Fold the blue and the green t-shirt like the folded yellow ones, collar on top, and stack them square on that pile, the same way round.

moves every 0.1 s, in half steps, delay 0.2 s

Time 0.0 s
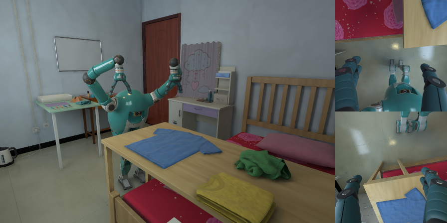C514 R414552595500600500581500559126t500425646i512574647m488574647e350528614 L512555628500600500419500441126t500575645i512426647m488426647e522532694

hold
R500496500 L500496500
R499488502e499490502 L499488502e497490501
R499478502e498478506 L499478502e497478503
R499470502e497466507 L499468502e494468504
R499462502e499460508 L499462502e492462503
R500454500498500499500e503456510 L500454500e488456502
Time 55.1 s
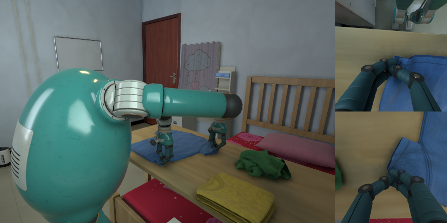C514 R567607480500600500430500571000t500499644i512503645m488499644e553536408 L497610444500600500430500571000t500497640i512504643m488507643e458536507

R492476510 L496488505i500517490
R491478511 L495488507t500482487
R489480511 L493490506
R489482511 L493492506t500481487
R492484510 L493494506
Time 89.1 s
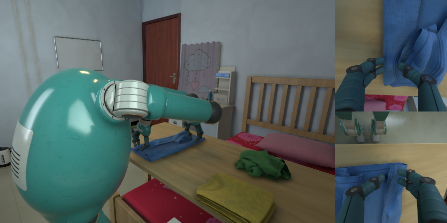C514 R465606479479595521433470568027t500478645i512521647m488521647e543548429 L540606506510599510429500571028t500523646i512478646m488478646e461535502

R516500483482500482500 L505490493
R516500483480500481500e485472533 L503486493
R518500483482498482500 L500482494
R520498482489492489500 L493480497499508502500
R521494480495484496500 L481478499498516504500
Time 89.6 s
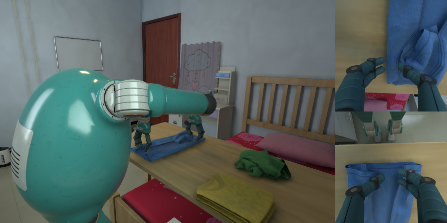C514 R470606474496600504430494571027t500478645i512521647m488521647e539541437 L541603504510599510430500571028t500523646i512478646m488478646e462534500

R524488479500480500500 L464472503498520506500
R525482480502478501500 L447468509498522506500
R526478483504476502500 L433466511498522506500e451462582
R528476483504476502500 L425466510497522507500e447462576
R526476483503476503500 L423472508497524507500e447470567
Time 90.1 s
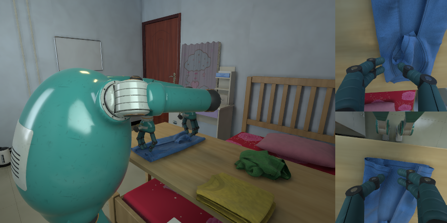C514 R476603469499600501420498560027t500478645i512521647m488521647e542537434 L534597505508599508441498581028t500523646i512478646m488478646e456529512

R524478484503476503500 L424478506495524507500e446478558
R522482488504476502500 L429486504497526503500
R521484487504474502500 L433492501496528500500
R519486486504472502500 L436496498494528498500
R518486488506472500500 L439494497495528496500
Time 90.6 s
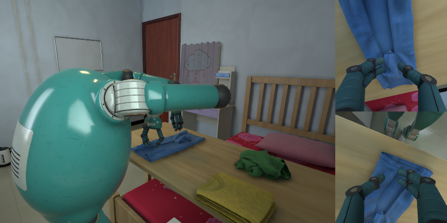C514 R483597465495600504408494538027t500478645i512521647m488521647e548531423 L512590507506600504463498593028t500523646i512478646m488478646e440521530

R517486490506474500500 L440496495497528497500
R515488489504474500500 L440496495496526498500
R515488489504474502500 L440496493494526498500
R515488491506476502500 L443498492494524498500
R513490490506476500500 L445498493497524497500
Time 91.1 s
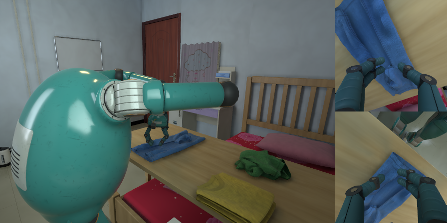C514 R488593462493599508401492512027t500478645i512521647m488521647e551527414 L495588505509600498489503599028t500523646i512478646m488478646e425520541

R512490492504478500500 L447498491497524497500e454492518
R511492494504478502500 L449498492496522498500
R509492495504480502500 L452498491496520498500
R507494494504482502500 L454500490496520498500
R509494495504482500500 L456500491496518498500
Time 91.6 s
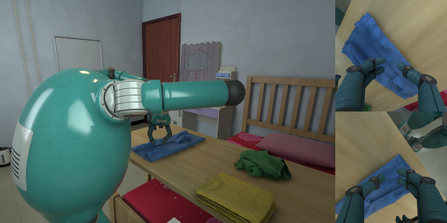C514 R491590460490599510401491490027t500478645i512521647m488521647e553525406 L480588503511599493511506599028t500523646i512478646m488478646e411519547

R506494496504482500500 L459500490496516498500
R506496496502486501500 L465500490499516497500
R503498497502492501500 L479500494
hold
hold
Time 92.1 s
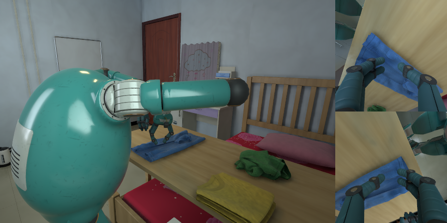C514 R493589459488599512404491475027t500478645i512521647m488521647e554523401 L470588500512599489526508596028t500523646i512478646m488478646e401519549

hold
R494504500500494500500 L494506493498508499500
R487510501501488498500 L488510487499514497500
R485514500503486499500 L486514481502518496500
R483514500503484499500 L487516479502520496500
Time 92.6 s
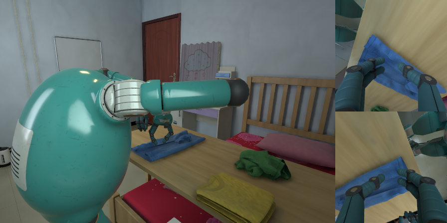C514 R492589458487598512404491472027t500478645i512521647m488521647e554524401 L469588499512598488529508595028t500523646i512478646m488478646e401519549

R480516501503482497500 L484520476502522496500
R480518501505482498500 L482520475502524496500
R478518500505480498500 L481522473502526496500
R478518500505480498500 L482522471502526496500
R478518500503480497500 L481522473502526496500
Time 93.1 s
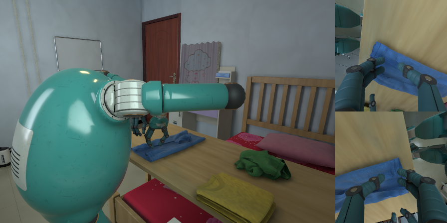C514 R487594459487598513410494456027t500478645i512521647m488521647e554527406 L464593493513598486550505587028t500523646i512478646m488478646e400523550

R478518500503480499500 L483520474500524496500e504508500
R480516501504482500500 L484518476500522496500
R482514501505484498500 L485516479502522496500
R485514500503486497500 L487516479502520496500
R487512499503488499500 L488514482501516498500
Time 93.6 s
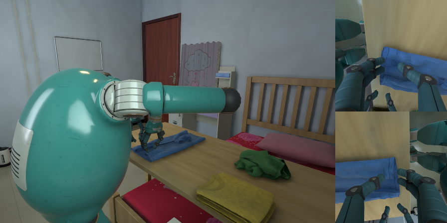C514 R481599459487598515420498440027t500478645i512521647m488521647e552532411 L459599486514598484569502573028t500523646i512478646m488478646e402526550

R494506500 L493508491500508500500
R498502499500498500500
hold
hold
R501506503 L500506500
R503512503 L503512499
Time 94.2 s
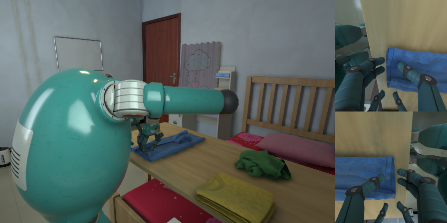C514 R479601459487598515425500434027t500478645i512521647m488521647e551534413 L457601482513598484575501566028t500523646i512478646m488478646e403528549

R505516504 L503516499
R505518504 L503518499
R505518504 L503520499501500498500
R505518504 L503520499
R505516504 L503518499
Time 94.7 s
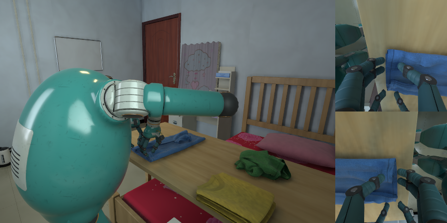C514 R480605460487598515425500434027t500478645i512521647m488521647e551537413 L458605482513598484575501566028t500523646i512478646m488478646e404531549

R503514503 L503514499
R501508503 L502508501
hold
hold
hold
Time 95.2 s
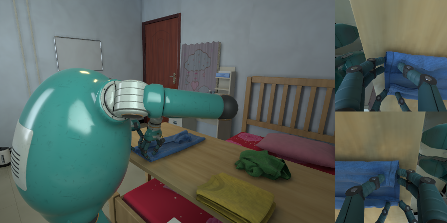C514 R481608461487598515425500434027t500478645i512521647m488521647e551539412 L458609482514598484575500566028t500523646i512478646m488478646e405534549

R500502500 L501504498
R500504500 L501506498
R500506500 L501506498
R499506502 L500506500
R499506502 L500506500
R499506502 L503504499
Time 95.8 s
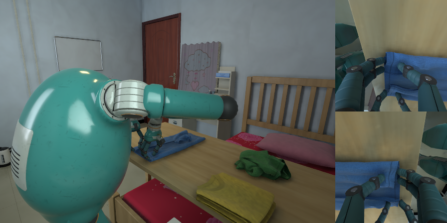C514 R481609461487598515424500434027t500478645i512521647m488521647e551540412 L458610482514598484575500566028t500523646i512478646m488478646e405535549

R500506500 L503506499
R500504500
L500506500
hold
R499502502t500499500 Li500500501
hold
R500502500
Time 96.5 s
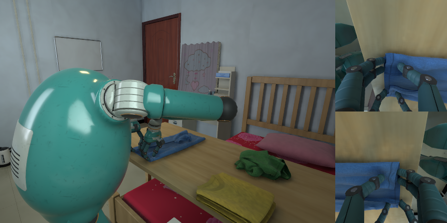C514 R480610461487598515424500434026t500478645i512521646m488521647e551541413 L459611482514598484575500566027t500522645i512478646m488478646e405535549

Ri500501501
R502502501t500504501i500496501m500495500 Lt500496500i500504501m500505500
R503504503t500504500 L504504502
R505504504502500501500t500505500i500495500m500495500 L505504504t500495500
R507504505t500506500i500495500m500495500 L507506505t500495500i500506500m500505500
R507506505i500495500m500495500 L506506507t500495500m500505500
R506504507t500505500i500495500m500495500 L506506507t500495500
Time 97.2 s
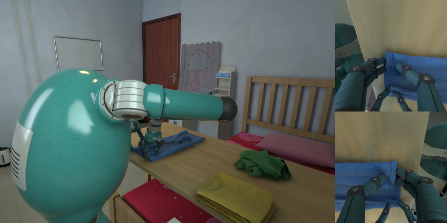C514 R481610461486598516424500434019t500481645i512517646m488517647e551541412 L459611482514598484575500566021t500519645i512480647m488483646e405535549

R506504507t500505500i500496500m500495500 L506506507t500495500i500506500m500505500
R507506505t500505500i500496500m500495500 L506506507t500495500i500506500m500505500
R507504505t500505500i500496501m500495500 L506506507t500495500m500505500
Rt500505500m500494500 Lt500495500i500506500m500506500
Rt500505500i500496501m500494500 Lt500495500i500506500m500506500
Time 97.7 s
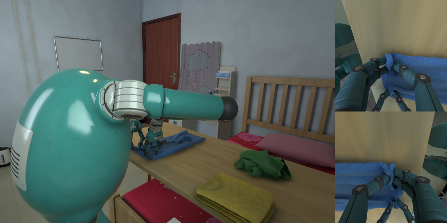C514 R482610462486598516425500434006t500488646i512512646m488510647e551540412 L460611483514598484575500566009t500513646i512485647m488488647e405535549

R502506501t500506500i500495500m500493499 L501506503t500495500i500506500m500506500
Rt500501499i500499499m500492498 L501506503i500507499m500507499
Rt500507497i500495498m500493497 L501506503t500499499i500507499m500508499
R502506501t500514494i500490496m500488495 L501506503i500508499
Rt500520490i500485494m500484492 Lm500503499
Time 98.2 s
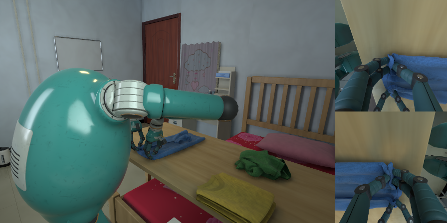C514 R482610463486598516425500434003t500489647i512510647m488507648e551540412 L461610483514598484575500566002t500510647i512489648m488493648e405535549

Rt500520490i500485494m500483492 L501506503502500501500i500507499
Li500508499
Rm500484492 Lt500498499
Lt500494497i500506497m500506497
Lt500487494i500510495m500511495
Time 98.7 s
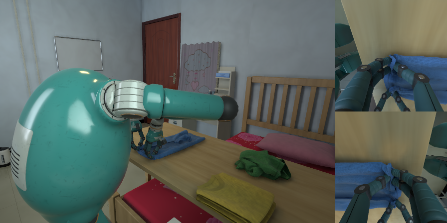C514 R482610463486598516425500434000t500491646i512508646m488507648e551540412 L460610483514598484575500566001t500512646i512493648m488494648e406535548

Lt500481491i500515492m500516492
Lt500481491
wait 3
R502492501 L501492503
R504480502 L503480503
R505470504501500498500 L505470504501500498500t500485493i500511494m500513494
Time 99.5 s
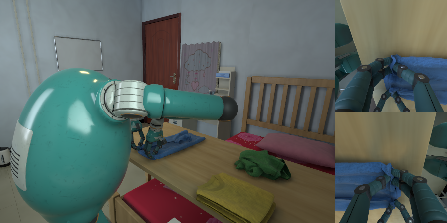C514 R482610463486598516425500434000t500491646i512507646m488506647e551540412 L461611483514598485575500566000t500510645i512495647m488496647e406535548

R507466505 L505466504t500490496i500507497m500509497
R506462507 L507462505501500498500t500492497i500506498m500508497
R508462507501500498500 L508462507
R511462509 L511460509501500498500i500506497
R513462512 L513462510
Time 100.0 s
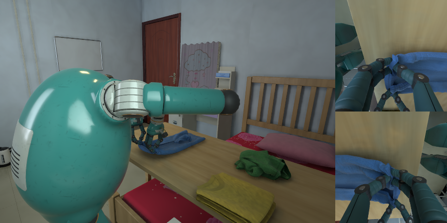C514 R484601464487598517424501435000t500491646i512507646m488506647e552534412 L462601485515598485575498566000t500510646i512495647m488496647e405529549

R516464513501500498500 L514464512503500499500t500491496
R517464516 L517464516
R519466516 L521466517
R520470519501500498500 L521470517501500498500
R523474518 L521474517
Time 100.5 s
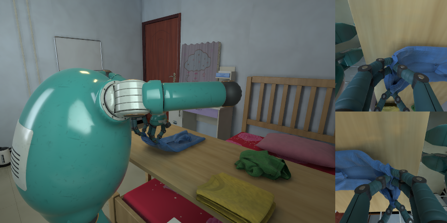C514 R488590468489598517425503434000t500491646i512507646m488506647e552526411 L466591488516598487575497566000t500510646i512496647m488496647e405522549

R523476518501500498500 L521476517
R519478516 L521478517
R515484515 L517482516501500498500
R511492509 L511492509
L503498503
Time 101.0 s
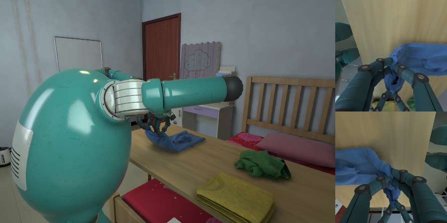C514 R493583472490598518425504434000t500491646i512507646m488506647e552521410 L472584493517598487575496566000t500510646i512496647m488496647e405518549

R500500500
hold
hold
R508492507501500498500 L510494506
R518484514 L518486514502500501500
R525482519 L523482518
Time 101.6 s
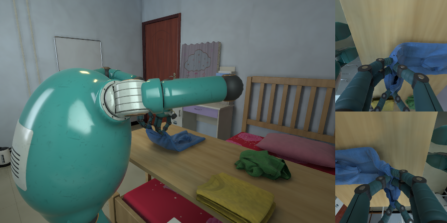C514 R495583473490598518425504434000t500491646i512507646m488506647e552521409 L473583494518598487575495566000t500510646i512496647m488496647e404517549

R527482520502500501500 L524482521
R526482521 L525482523
R527482524501500498500 L528482522e508488497
R531484525501502498500 L531484525501500498500e510488496
R534488527503502499500 L534486529
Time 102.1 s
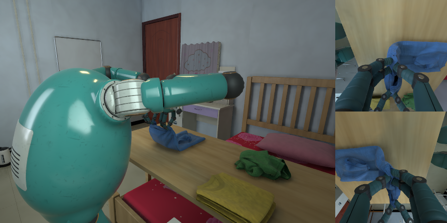C514 R501577479490598519425505434000t500491646i512507646m488506647e553519408 L479578500517598488575495566000t500510646i512496647m488496647e406515548

R535490530503500499500 L535490530
R535490530e498492506 L537492530
R537492530501500498500 L538494533503500499500
R540494534 L539494536
R542496534501500498500 L540496534
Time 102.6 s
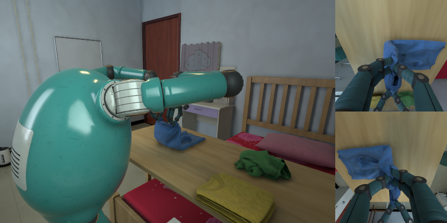C514 R511574487491598520424507435000t500491646i512507646m488506647e552517409 L489575508518598488575494566000t500510646i512496647m488496647e410514547

R544498535 L541496536501498498500
R542500534503500497500 L541500536502500496500
R542502534 L543502537
R542506534 L544508535503500499500e529504488
R542512534501502498500 L542512534503498499500e529504486
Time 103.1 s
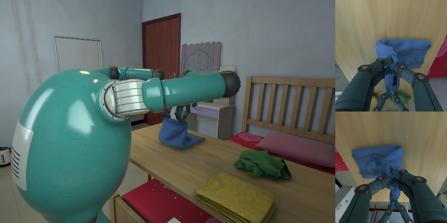C514 R522573496492597521425509435000t500491646i512507646m488506647e551518413 L500574518519598489575492566000t500510646i512496647m488496647e416516545

R542518534 L542516534e529510486
R540518534502500496500 L539518536502500496500
R539522531 L537522532
R535522530 L535522531
R534526527503500499500 L534526529503500499500
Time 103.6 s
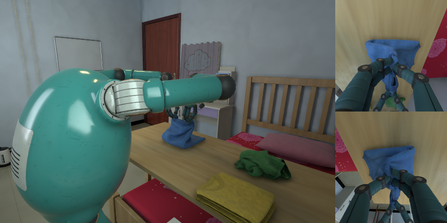C514 R533577506494597522424510435000t500491646i512507646m488506647e550521419 L512578527521597490575491566000t500510646i512496647m488496647e424519541

R533530524503500497500 L532530526
R530532523 L529532525503498499500
R526532521e492510519 L525534523
R520530519501500498500 L520532519502500496500
R517530516 L517532516
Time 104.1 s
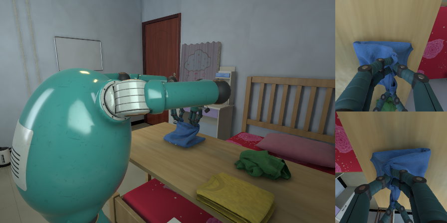C514 R542585513495597523424511435000t500491646i512507646m488506647e548526424 L520586535521597492574489566000t500510646i512496647m488496647e432525537

R514532512503500499500 L516532513503500499500
R513532510 L513534510
R512532507501500498500 L511532509
R508528507 L510526508501500498500
R504516506501500498500 L505516504
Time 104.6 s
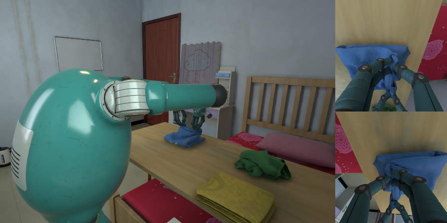C514 R546594517495597524425513436000t500491646i512507646m488506647e546531428 L525595538522597493574488566000t500510646i512496646m488496647e437531533

hold
L500500500
hold
hold
hold
hold
